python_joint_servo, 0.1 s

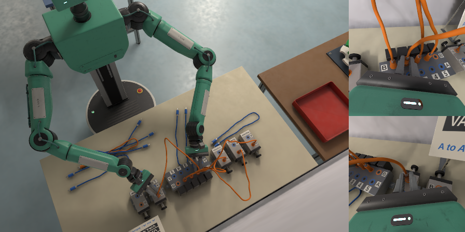R joints 73 23 -94 70 -148 27 56, 838 -49 74, 76 38 -53, 45 -89 0, 13. L joints 66 36 -82 76 -143 26 42, 831 185 73, 79 -33 -52, -38 -92 -1, 13. Torso joints 654. Base. Camera 1057 -62 1389, -37 19 -91, 47 88 -1
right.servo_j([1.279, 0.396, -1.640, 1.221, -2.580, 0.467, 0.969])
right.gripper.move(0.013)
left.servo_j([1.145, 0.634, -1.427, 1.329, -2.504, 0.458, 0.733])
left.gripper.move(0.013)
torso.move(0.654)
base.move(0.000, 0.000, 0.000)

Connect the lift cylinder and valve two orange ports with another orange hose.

right.servo_j([1.263, 0.381, -1.648, 1.187, -2.578, 0.449, 0.964])
right.gripper.move(0.000)
left.servo_j([1.159, 0.621, -1.476, 1.293, -2.471, 0.432, 0.736])
left.gripper.move(0.000)
torso.move(0.653)
